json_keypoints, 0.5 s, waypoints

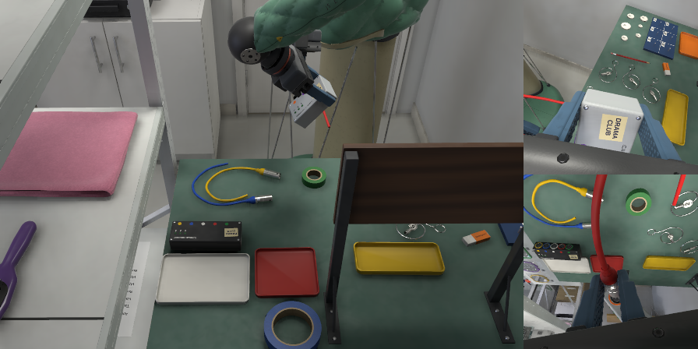R 464 304 260, 39 40 -83, -86 48 -17, 18. L 474 408 299, -66 35 -66, 50 87 -4, 60. Camera 1157 1017 924, -46 -55 -69, -76 65 -1
{"right": {"points": [417.5, 256.1, 359.4, 480.1, 295.4, 263.0, 447.6, 313.3, 256.6]}, "left": {"points": [553.5, 366.2, 378.8, 493.8, 442.7, 297.7, 454.1, 373.5, 300.9]}}

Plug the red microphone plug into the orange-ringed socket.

{"right": {"points": [417.9, 258.0, 359.7, 473.0, 301.6, 261.9, 455.5, 311.3, 258.4]}, "left": {"points": [553.1, 366.1, 379.5, 491.0, 438.0, 298.3, 456.3, 377.6, 301.2]}}
